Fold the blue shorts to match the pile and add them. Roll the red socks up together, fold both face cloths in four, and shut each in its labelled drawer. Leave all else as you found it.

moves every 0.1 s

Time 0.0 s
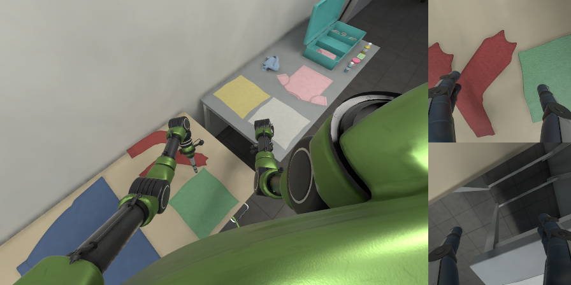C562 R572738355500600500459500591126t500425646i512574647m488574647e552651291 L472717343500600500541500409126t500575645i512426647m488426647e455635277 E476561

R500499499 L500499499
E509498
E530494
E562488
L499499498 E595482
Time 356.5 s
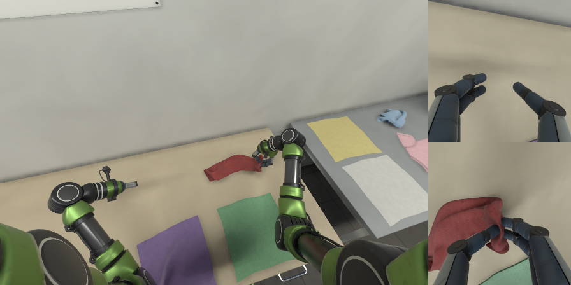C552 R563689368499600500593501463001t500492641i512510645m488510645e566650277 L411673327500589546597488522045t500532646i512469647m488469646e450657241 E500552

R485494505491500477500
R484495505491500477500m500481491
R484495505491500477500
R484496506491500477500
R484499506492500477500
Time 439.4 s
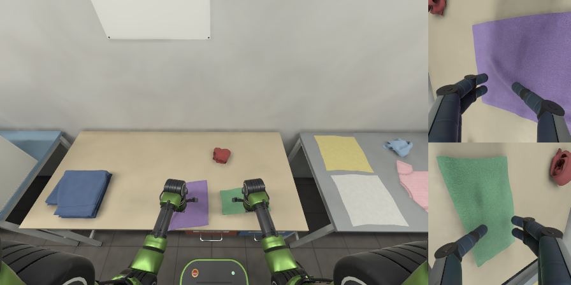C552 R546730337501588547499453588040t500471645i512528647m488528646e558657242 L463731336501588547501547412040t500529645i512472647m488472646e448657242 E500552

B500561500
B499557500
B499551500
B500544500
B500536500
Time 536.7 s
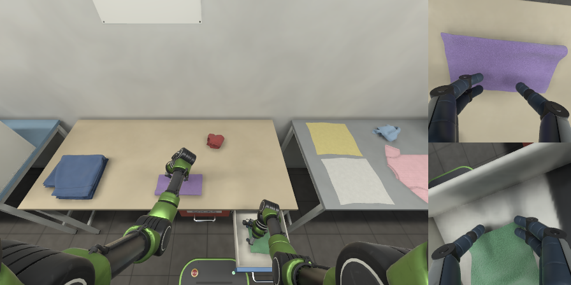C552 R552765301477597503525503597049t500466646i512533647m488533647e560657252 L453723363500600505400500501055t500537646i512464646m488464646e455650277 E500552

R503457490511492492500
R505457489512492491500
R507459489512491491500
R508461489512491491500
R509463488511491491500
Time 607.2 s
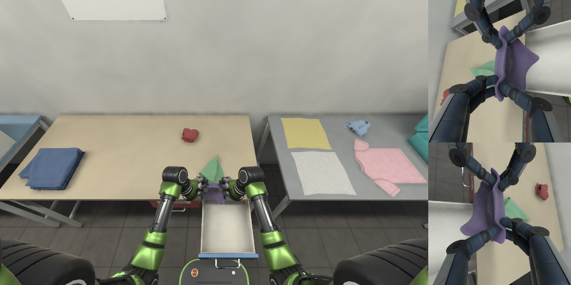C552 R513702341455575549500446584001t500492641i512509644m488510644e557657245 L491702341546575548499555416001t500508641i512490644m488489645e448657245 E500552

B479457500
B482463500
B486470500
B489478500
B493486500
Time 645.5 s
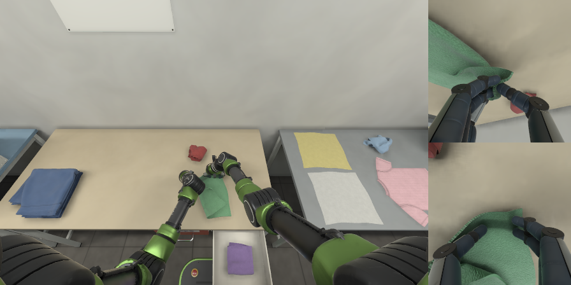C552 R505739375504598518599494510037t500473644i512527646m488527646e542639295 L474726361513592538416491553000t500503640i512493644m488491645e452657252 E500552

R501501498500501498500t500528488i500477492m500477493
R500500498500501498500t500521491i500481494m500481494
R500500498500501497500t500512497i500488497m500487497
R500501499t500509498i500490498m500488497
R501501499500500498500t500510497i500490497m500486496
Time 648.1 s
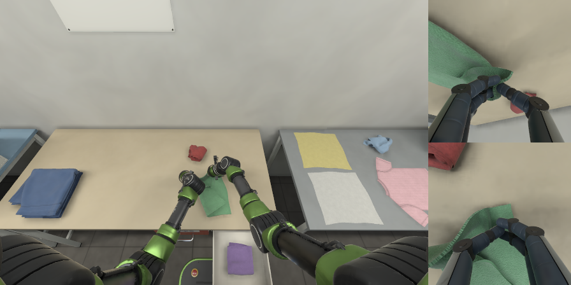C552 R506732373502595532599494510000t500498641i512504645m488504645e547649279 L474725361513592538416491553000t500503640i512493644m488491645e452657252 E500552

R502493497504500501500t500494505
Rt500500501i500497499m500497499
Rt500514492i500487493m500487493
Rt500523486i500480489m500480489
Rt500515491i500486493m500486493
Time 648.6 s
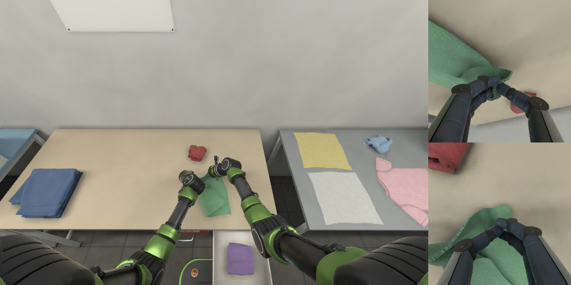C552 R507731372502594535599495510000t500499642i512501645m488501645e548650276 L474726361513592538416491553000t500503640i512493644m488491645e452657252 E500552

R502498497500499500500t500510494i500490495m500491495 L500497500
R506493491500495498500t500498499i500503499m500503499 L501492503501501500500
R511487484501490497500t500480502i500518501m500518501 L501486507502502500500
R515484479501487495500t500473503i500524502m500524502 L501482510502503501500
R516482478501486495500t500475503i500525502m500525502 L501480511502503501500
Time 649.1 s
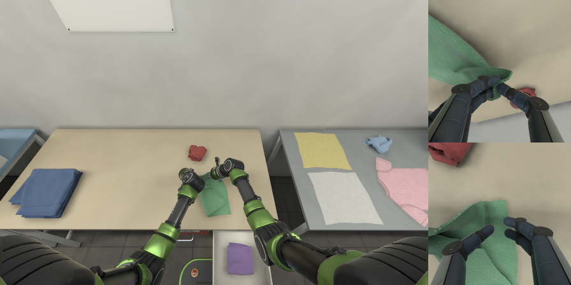C552 R510727368501593536598491520025t500478645i512519647m488519646e550652272 L475722364514591539417489555000t500503640i512493644m488491645e452657252 E500552

R516482478501486495500 L502480511503503501500
R515484477501485495500 L502480512
R512489474500485495500i500502500m500502500 L501480512502502500500
R508494471499485494500 L500480512502502500500
R506498469499485494500 L500480511
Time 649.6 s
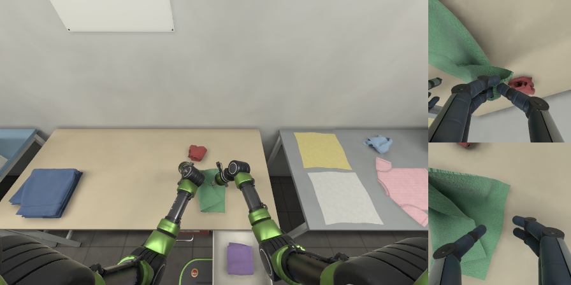C552 R515722358500593536591484539044t500469645i512530647m488530647e553655263 L475714369515590541419487557000t500503640i512493644m488491645e452656255 E500552

R504499469499485494500 L500480511
R504499468498485494500 L500479511501501500500
R504499468498485494500 L500479512501501500500
R504499468498485495500 L500480512501502500500
R503500471499486495500 L500482510
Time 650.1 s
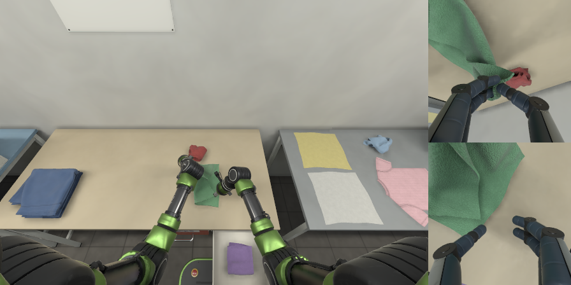C552 R516722346500594535579479558044t500469645i512530647m488530647e555656255 L475706374515590542420487558000t500503640i512493644m488491645e453656258 E500552

R502500480 L500487507501501500500
hold
hold
hold
R500499499
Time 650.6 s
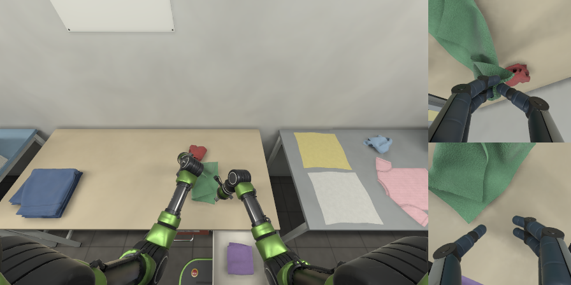C552 R517722342500594534575477562044t500469645i512530647m488530647e555657252 L475704375515589542420486558000t500503640i512493644m488491645e454655259 E500552

hold
hold
hold
L500499498
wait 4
R503501499500494501500 L504493494501497498500
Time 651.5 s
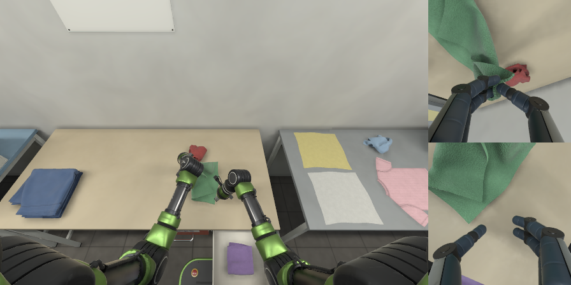C552 R517722342500594534575477562044t500469645i512530647m488530647e555657252 L475704375515589542420486558000t500503640i512493644m488491645e454656259 E500552

R506503500501488502500 L507487490502493497500
R508505501501484503500 L510482486503490496500
R509506501501483504500 L511480485504489496500
R509506501501482504500 L511481484504489496500
R509505501502482503500 L510481484504489496500
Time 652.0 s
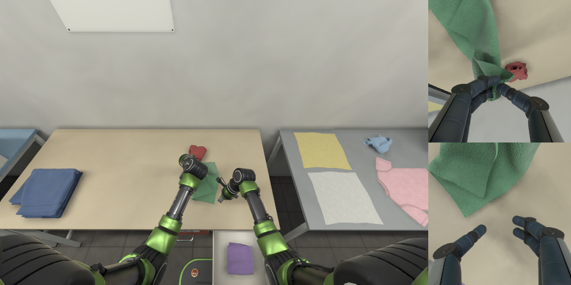C552 R519724343490593535562479575044t500469645i512530647m488530647e556656253 L478698371514587548413488548000t500503640i512493644m488491645e453656256 E500552

R509505501502482503500 L510480485504489496500
R508505501502482504500 L510480485504489495500
R507505501501483507500 L509482484504489495500
R506505502500483510500 L508485484504489495500
R506505503500484512500 L507486484505490495500
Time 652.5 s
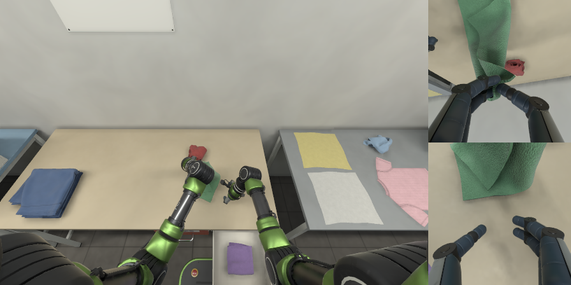C552 R522726344474591532543481588044t500469645i512530647m488530647e556656257 L482690365512583554406492533000t500503640i512493644m488490645e453656252 E500552

R505505503500484514500 L507487485505490494500
R505505503500484514500 L506487485505490494500
R505504503500484514500 L506488484505489494500
R505504503499484514500 L506488484505489494500m500520490
R505504503499484514500 L506487485505489494500
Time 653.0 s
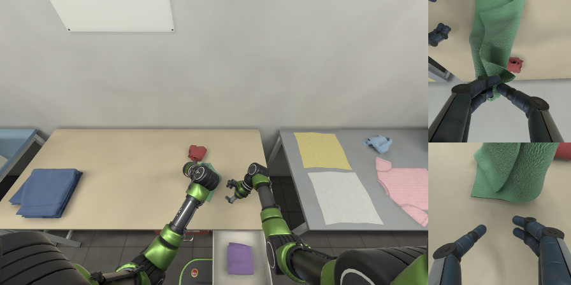C552 R523728345451584523526488596044t500469645i512530647m488530647e558654266 L485685359510578562402497519000t500503640i512493644m488490645e452657249 E500552

R505505504500484514500 L506487485504489494500t500483490
R504504503500484514500 L506488485504490495500
R503503502500489510500 L504491489503493496500
L502495493502496498500
hold
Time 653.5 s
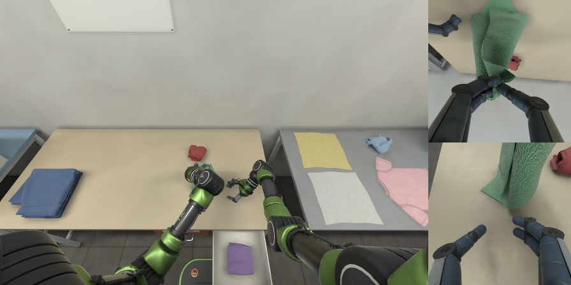C552 R525730346435575513510491599044t500469645i512530647m488530647e560650278 L487681355507574566400503508000t500503640i512493644m488490646e451657247 E500552

hold
hold
hold
hold
hold
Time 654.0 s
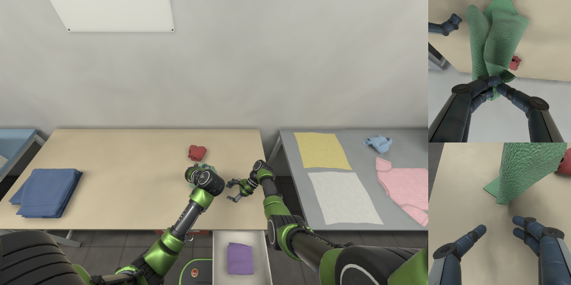C552 R525730346434574512509492599044t500469645i512530647m488530647e560650279 L487681355507574567400503507000t500503640i512493644m488490646e451657247 E500552

hold
hold
hold
hold
hold
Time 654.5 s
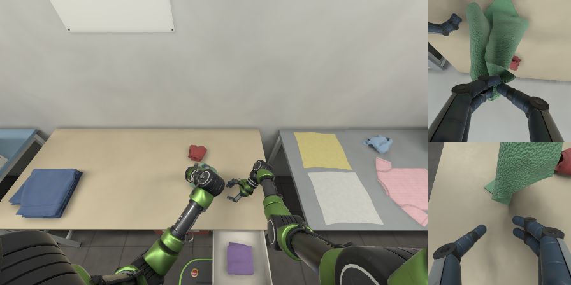C552 R525730346434574512509492599044t500469645i512530647m488530647e560650279 L487681355507574567400503507000t500503640i512493644m488490646e451657247 E500552

hold
hold
hold
hold
hold
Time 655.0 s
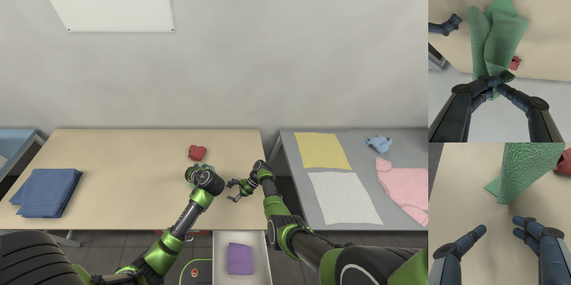C552 R525730346434574512509492599044t500469645i512530647m488530647e560650279 L487681354507574567400503507000t500503640i512493644m488490646e451657247 E500552

hold
hold
hold
hold
hold
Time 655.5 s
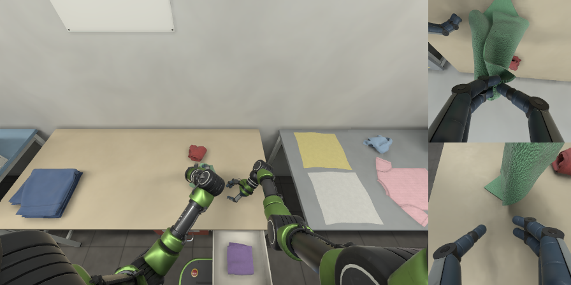C552 R525730346434574512509492599044t500469645i512530647m488530647e560650279 L487681354507574567400503507000t500503640i512493644m488490646e451657247 E500552

hold
hold
hold
hold
hold
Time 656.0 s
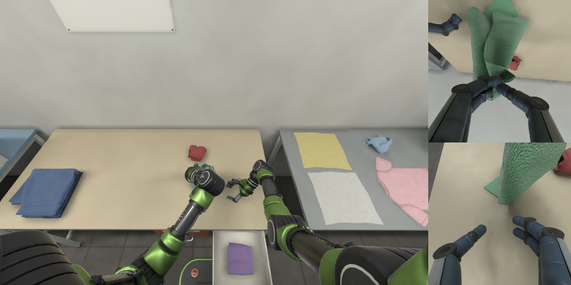C552 R525730346434574512509492599044t500469645i512530647m488530647e560650279 L487681354507574567400503507000t500503640i512493644m488490646e451657247 E500552

hold
hold
hold
hold
hold
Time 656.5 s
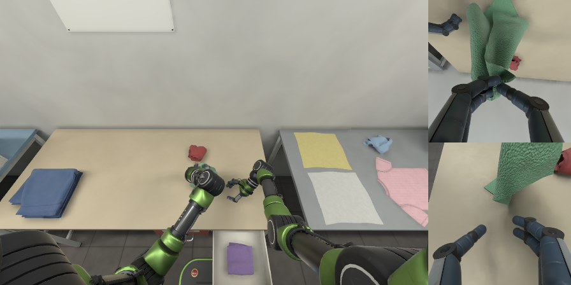C552 R525730346434574512509492599044t500469645i512530647m488530647e560650279 L487681354507574567400503507000t500503640i512493644m488490646e451657247 E500552

hold
hold
R500496503499506497500t500497500i500503500m500503500
R501492507498512495500t500492500i500508500m500508500
R502489511498517493500
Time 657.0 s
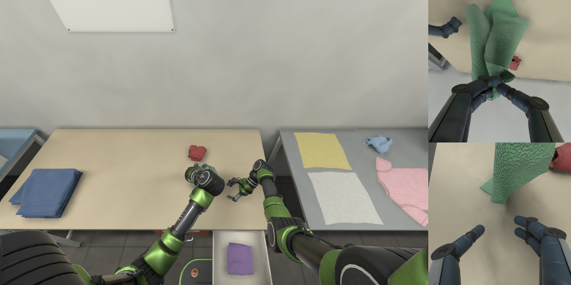C552 R525729348438577516516492598053t500464645i512534647m488535647e560650277 L487681354507574567400503507000t500503640i512493644m488490646e451657247 E500552

R503488512498519492500
R503488513498520491500
R503489512497520491500
R503489513497520492500
R503489513497520492500
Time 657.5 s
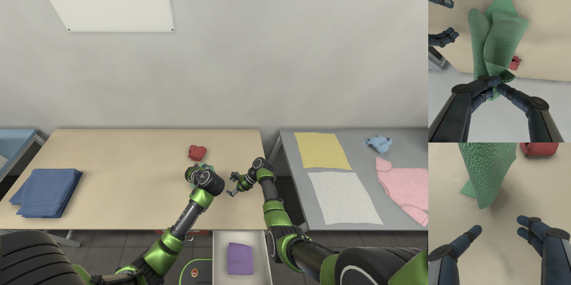C552 R527725353454584528541493591060t500461645i512538647m488538647e559653271 L487681355507574567400503507000t500503640i512493644m488490646e451657247 E500552

R502488513498520492500
R502488513498520491500
R502488513498520491500
R502489513497520491500
R502489513498520491500
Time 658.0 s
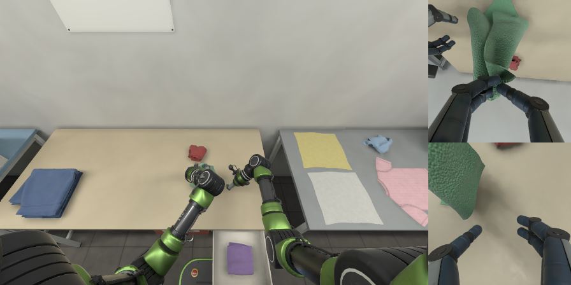C552 R528721359473590535563489577060t500461645i512538647m488538647e558653268 L487681355507574567400503507000t500503640i512493644m488490646e451657247 E500552

R501489513497520492500
R496489514495520495500
R488489516492521498500
R483489517490521500500
R480489518489521502500
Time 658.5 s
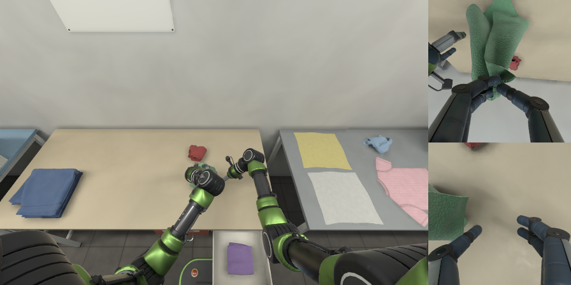C552 R525717366488594531582492557060t500461645i512538647m488538647e555652272 L487681355507574567400503507000t500503640i512493644m488490646e451657247 E500552

R480490518489521502500
R480489518490521502500
R480490517490521502500
R480490517489521503500
R480489517489521503500
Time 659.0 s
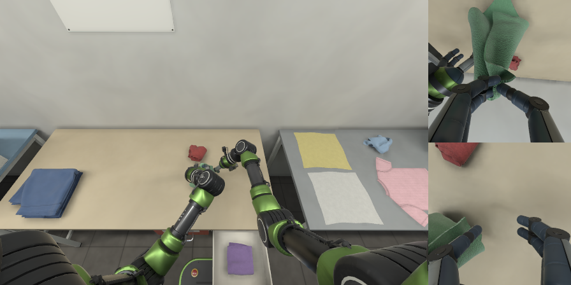C552 R518713373493598519595501531060t500461645i512538647m488538647e552648282 L487681354507574567400503507000t500503640i512493644m488490646e451657247 E500552

R480489517489520503500
R480490517489520502500
R481490517490520502500
R486492512493515502500
R492495506
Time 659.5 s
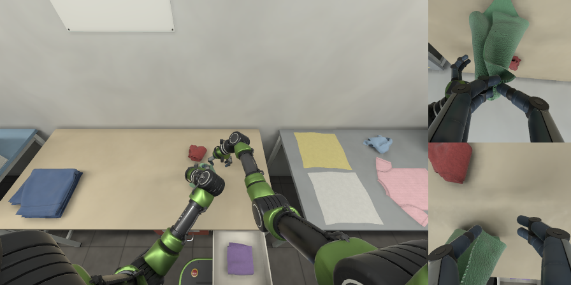C552 R511710379493600507600506505060t500461645i512538647m488538647e549643291 L487681354507574567400503507000t500503640i512493644m488490646e452657247 E500552

hold
hold
hold
hold
hold
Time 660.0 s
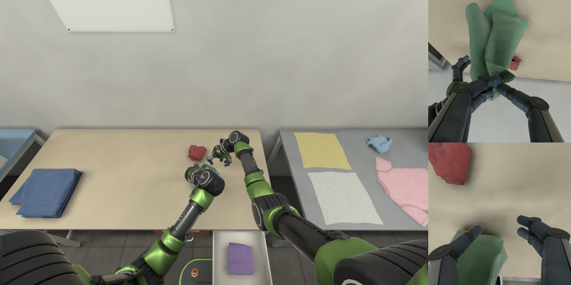C552 R510710379493600507600507504060t500461645i512538647m488538647e548642292 L487681354507574567400503507000t500503640i512493644m488490646e451657247 E500552

hold
hold
hold
hold
hold
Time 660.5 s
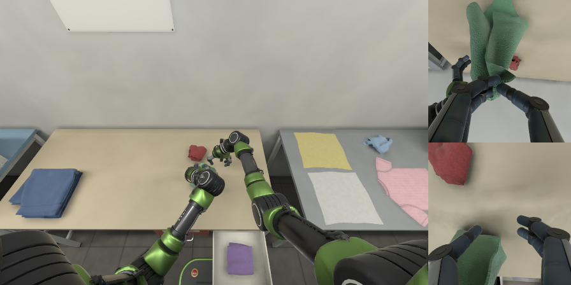C552 R510710379493600507600507504060t500461645i512538647m488538647e549642292 L487681354507574567400503507000t500503640i512493644m488490646e451657247 E500552

hold
hold
hold
hold
hold
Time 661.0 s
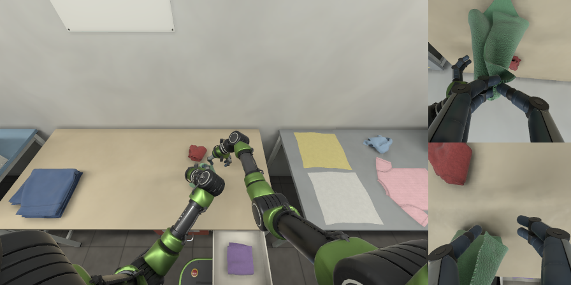C552 R510710379493600507600507504060t500461645i512538647m488538647e549642292 L487681354507574567400503507000t500503640i512493644m488490646e451657247 E500552

hold
hold
hold
hold
hold
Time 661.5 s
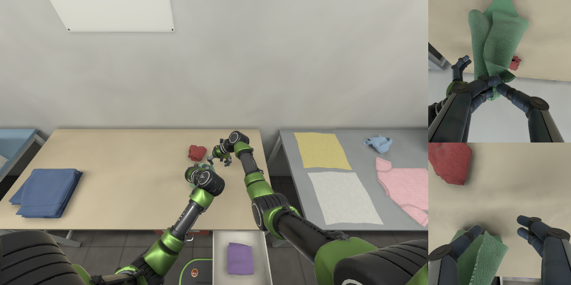C552 R510710379493600507600507504060t500461645i512538647m488538647e549642292 L487681354507574567400503507000t500503640i512493644m488490646e451657247 E500552

hold
hold
hold
hold
hold
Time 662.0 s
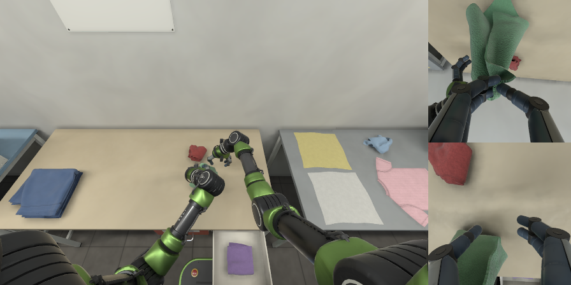C552 R510710379493600507600507504060t500461645i512538647m488538647e549642292 L487681354507574567400503507000t500503640i512493644m488490646e451657247 E500552

hold
hold
hold
hold
R500503495495500501500t500501500i500499500m500499500
